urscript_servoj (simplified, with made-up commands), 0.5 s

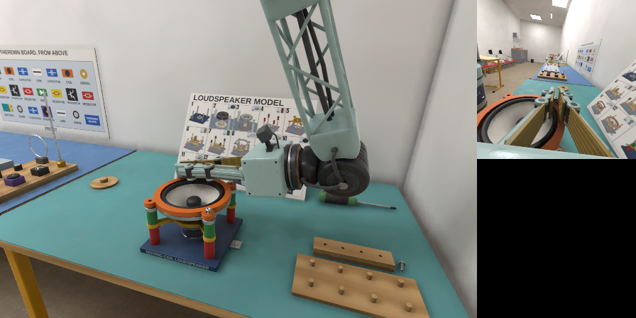R joints 49 56 96 45 99 -161, 593 -288 135, 7 98 -19, 100 -7 0, 11. Torso joints 19. Camera 96 -565 375, 89 27 -36, 30 -95 2
servoj([0.8546, 0.9759, 1.6839, 0.7841, 1.7271, -2.8019])
rq_move(239)
set_torso([0.019])

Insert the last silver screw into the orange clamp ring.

servoj([0.8557, 0.9594, 1.6788, 0.7774, 1.7341, -2.7641])
rq_move(224)
